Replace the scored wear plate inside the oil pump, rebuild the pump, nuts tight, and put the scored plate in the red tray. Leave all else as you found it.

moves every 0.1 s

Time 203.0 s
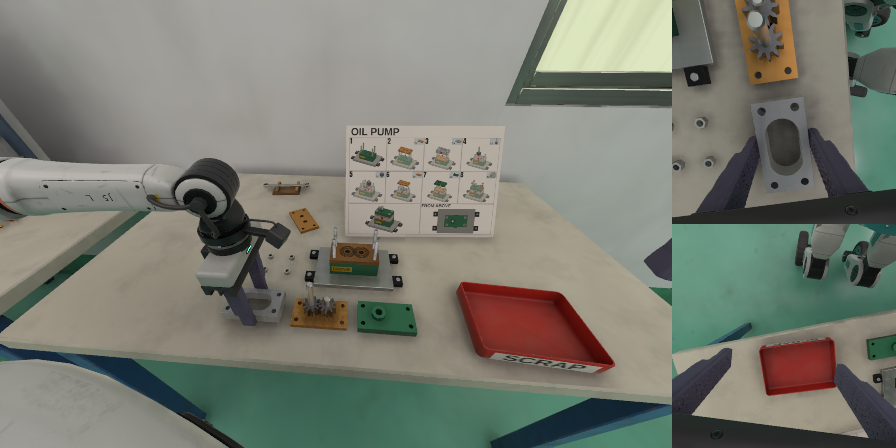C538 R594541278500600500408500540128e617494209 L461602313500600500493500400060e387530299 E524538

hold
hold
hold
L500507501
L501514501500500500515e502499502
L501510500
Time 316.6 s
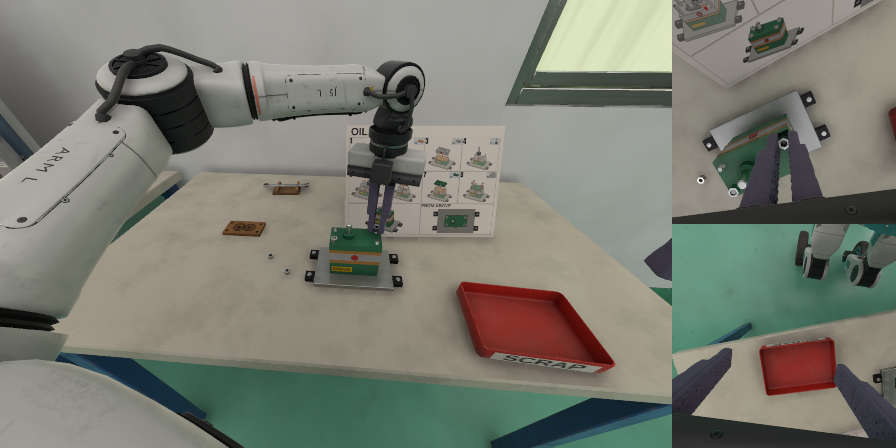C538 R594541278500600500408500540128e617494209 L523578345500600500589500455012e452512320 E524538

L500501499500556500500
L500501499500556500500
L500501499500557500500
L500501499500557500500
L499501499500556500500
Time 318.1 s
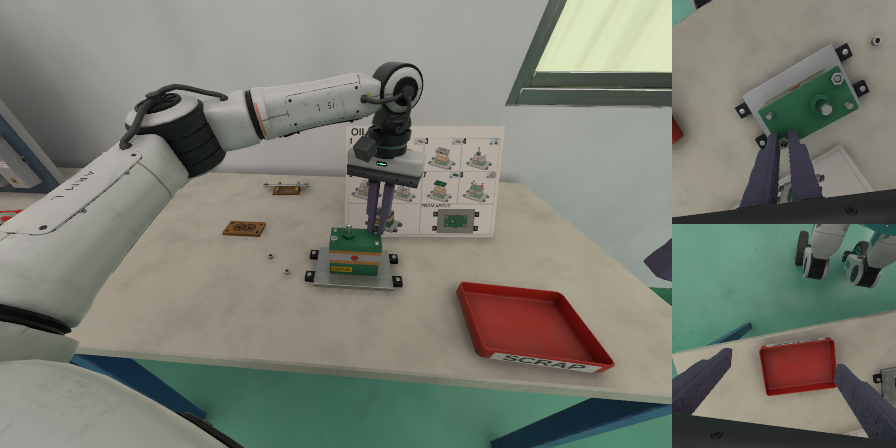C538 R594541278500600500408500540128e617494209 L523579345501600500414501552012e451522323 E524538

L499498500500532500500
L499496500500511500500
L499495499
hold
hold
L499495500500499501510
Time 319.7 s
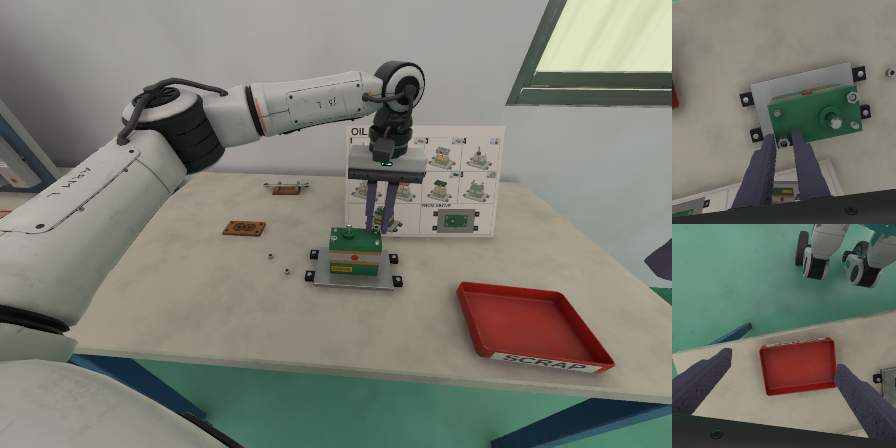C538 R594541278500600500408500540128e617493209 L523578344500600500400500504021e452520323 E524538

L500500500500443500500
L500500500500443500500
L500500500500443500500e499493498
L500500500500443500500
L500500500500444500500
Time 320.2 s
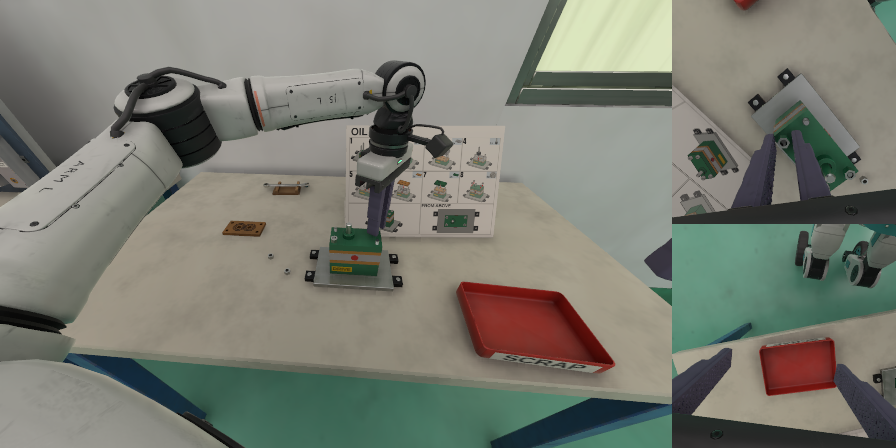C538 R594541278500600500408500540128e617493209 L523578345500600500442500419021e452518322 E524538

L500500500500444500500
L500500500500443500500
L500500500500443500500
L500500500501444500500e499491497
L500500500501444500500
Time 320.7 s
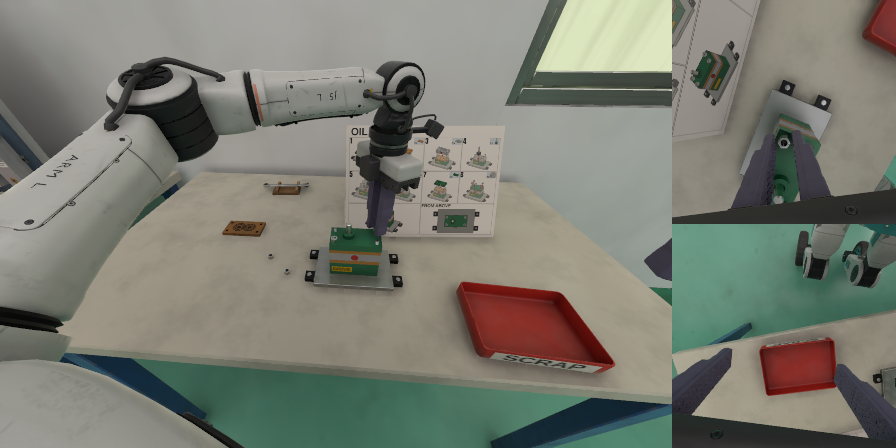C538 R594541278500600500408500540128e617493209 L523579345499600500554500416021e452515321 E524538

L500499499500444500500
L500500500500443500500
L500500500500443500500
L500500500500444499500
L500500500500444500500e501492497
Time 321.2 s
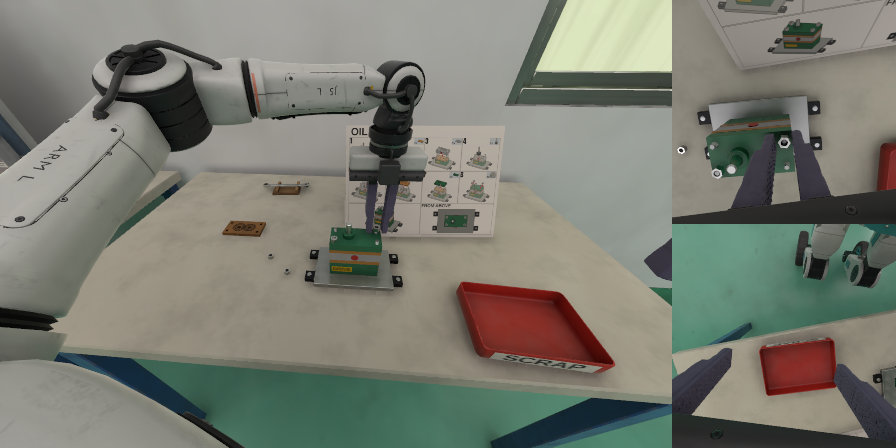C538 R594541278500600500408500540128e617493209 L523579344500600500600500509021e452511320 E524538

L500500500500443500500
L500500500500443500500
L500500500500443500500
L500499500500444500500e503489495
L500500500500457500479
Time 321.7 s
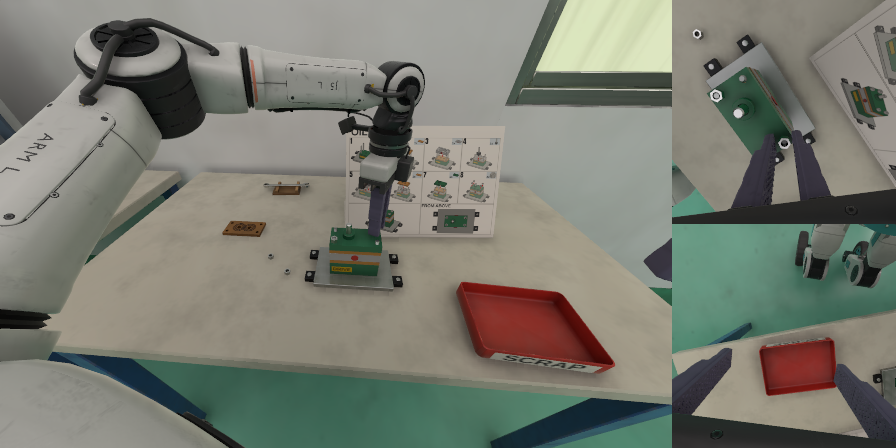C538 R594541278500600500408500540128e617494209 L523579344500600500538500593021e453506318 E524538

L500500500500480500500
hold
L500500500500500500500
hold
L500500499500500500500
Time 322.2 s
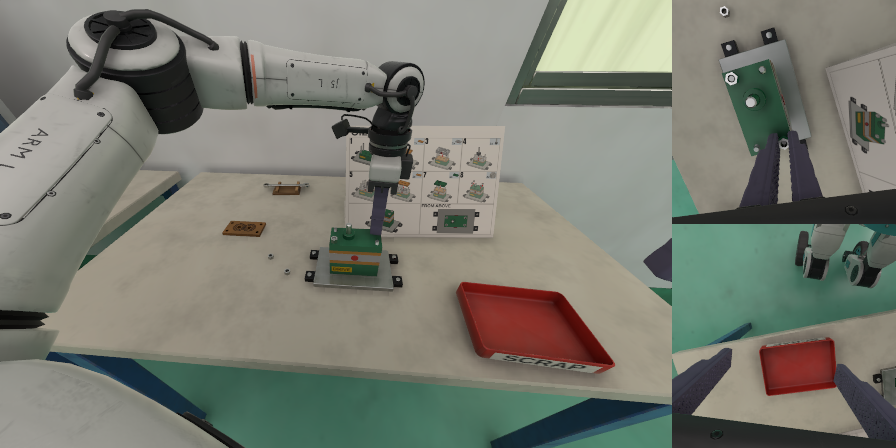C538 R594541278500600500408500540128e617494209 L523579345500600500521500598012e453506317 E524538

L500500499500513500500
L500500499500536500500
L500500499500552500500
L500500499500557500500
L500500499500557500500
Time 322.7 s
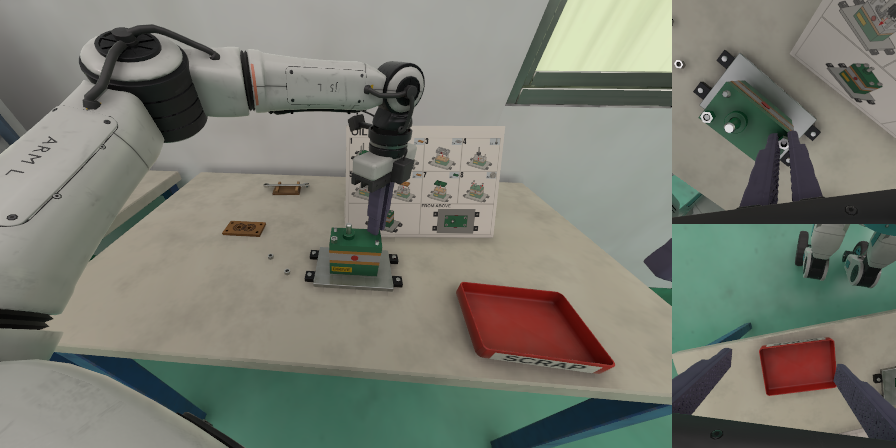C538 R594541278500600500408500540128e617494209 L523579345500600500578500563012e452509319 E524538

L500500499500557500500
L500500499500557500500
L500500499500557500500e499505502
L500500499500558500500
L499500499500558500500
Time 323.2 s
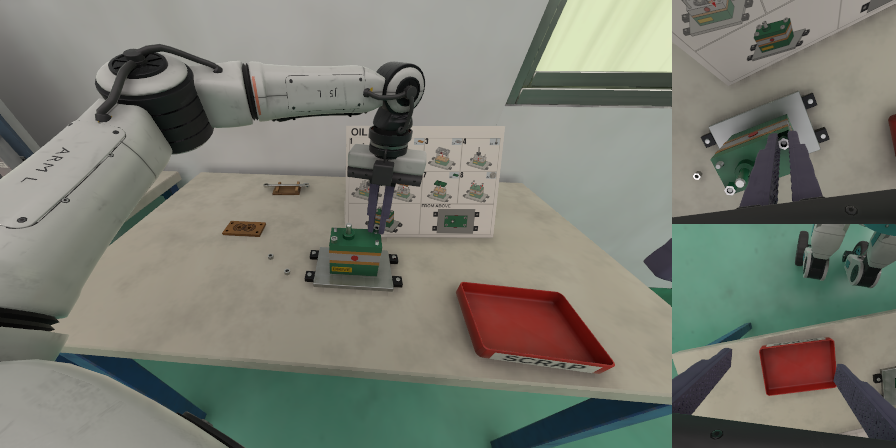C538 R594541278500600500408500540128e617494209 L523579345500600500592500460012e452513320 E524538

L499500499500557500500
L499500499500557500500
L499500499500557501500
L499500499500557501500
L499500499500557500500e499503501
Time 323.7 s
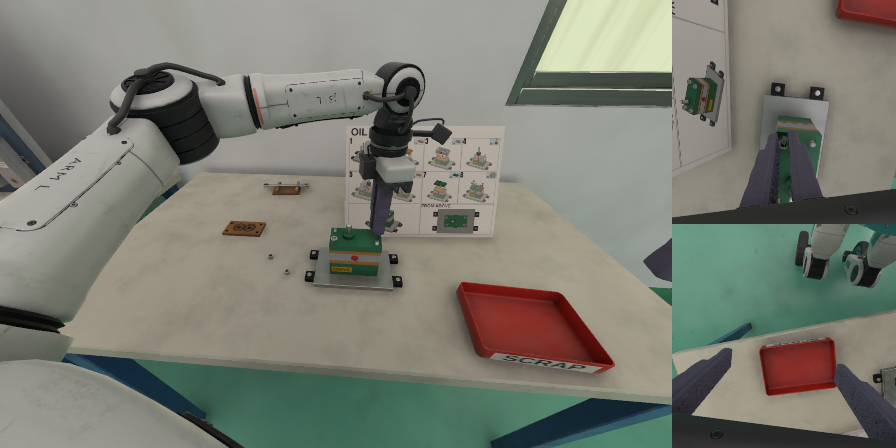C538 R594541278500600500408500540128e617494209 L523579345500600500507500400012e451517322 E524538

L499500499500557500500
L499500500500557501500
L499500500500557500500
L499500500500557500500
L499500500500557501500
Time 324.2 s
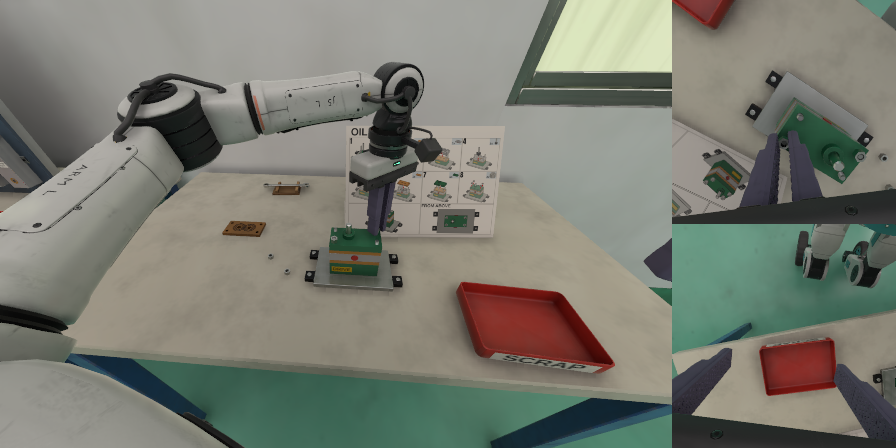C538 R594541278500600500408500540128e617494209 L523579344500600500414500449012e451520323 E524538

L499500500500556500500
L499500500500556500500
L499500500501557500500e499500500
L500500500501557500500
L500500500500543500510
